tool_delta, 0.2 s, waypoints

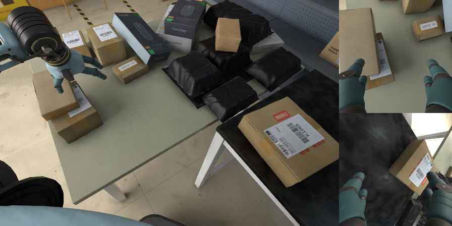R 565 410 165, -49 86 16, -81 -52 27, 112, tips 18 -66 131, 19 66 131, -19 66 131, -19 -66 131. L -273 401 412, -9 91 39, 93 -6 37, 112, tips 19 66 131, 19 -66 132, -19 -66 131, -19 66 131. Camera 601, 0 82 57, 100 0 0

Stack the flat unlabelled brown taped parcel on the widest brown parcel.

R500500500t500500500i500500500m500500500r500500500 L519432512511510491500i500500500m500500500
